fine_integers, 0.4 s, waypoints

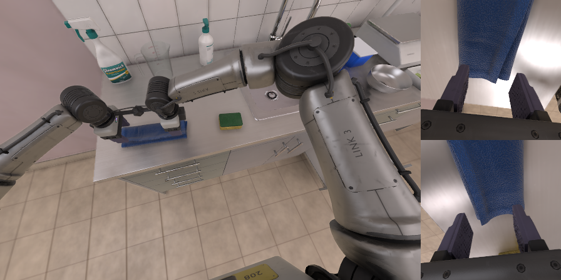R 533 37 982, 9 -2 -100, 99 -12 9, 56. L 555 232 982, 9 -1 -100, -99 12 -9, 56. Base. Head -15 64. Camera 220 -16 1446, 42 -11 -90, -26 -97 0
53322,3709,98215,22961,20371,851,5570,55460,23188,98179,-20390,23032,-1002,5584,0,0,0,-2611,11161

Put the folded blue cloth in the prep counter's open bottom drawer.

55232,3403,97977,23507,20837,-3,5570,57358,22962,97970,-20824,23528,-13,5584,0,-3,0,-2603,11159
